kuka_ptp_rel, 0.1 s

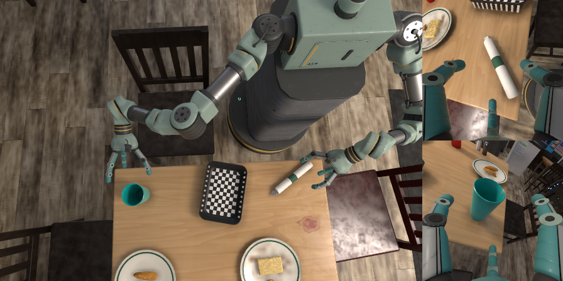R joints 86 40 114 76 100 124 110, 429 -725 897, 89 -3 -45, -7 -100 -6, 142, tips 0 -82 147, 71 41 147, -71 41 147. L joints 48 31 -59 121 -149 80 -92, 466 -11 847, 30 -62 -72, -82 -56 14, 108, tips 0 62 147, 53 -31 146, -53 -31 146. Torso joints 313. Camera 528 -414 1865, -21 1 -98, 5 100 0

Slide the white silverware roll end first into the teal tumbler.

R: PTP_REL {A1 -0.02, A2 0.07, A3 0.01, A4 -0.20, A5 -0.06, A6 0.01, A7 0.13}
L: PTP_REL {A1 0.01, A2 -0.06, A3 -0.07, A4 0.03, A5 -0.23, A6 0.12, A7 0.22}
L: GRIP(107.8)
